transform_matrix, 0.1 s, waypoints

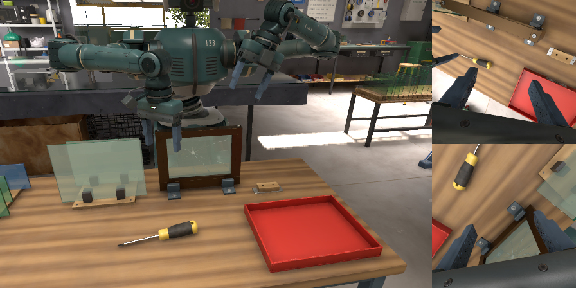R 493 -128 977, -1 0 -100, -60 -80 1, 81. L 449 109 1104, 4 -38 -92, -6 92 -38, 73. Base. Camera 1179 -109 1279, -90 16 -41, 18 98 1
right matrix: 0.797 -0.604 -0.011 0.493 -0.604 -0.797 0.000 -0.128 -0.009 0.006 -1.000 0.977; gripper: 0.081
left matrix: -0.997 -0.059 0.040 0.449 -0.070 0.922 -0.382 0.109 -0.014 -0.384 -0.923 1.104; gripper: 0.073
base: 0.000 0.000 0.000

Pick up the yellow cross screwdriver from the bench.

right matrix: 0.556 -0.831 0.001 0.541 -0.831 -0.556 0.003 -0.131 -0.001 -0.002 -1.000 0.937; gripper: 0.074
left matrix: -0.995 -0.077 0.068 0.453 -0.102 0.825 -0.556 0.065 -0.013 -0.560 -0.828 1.140; gripper: 0.066
base: -0.001 0.000 0.000
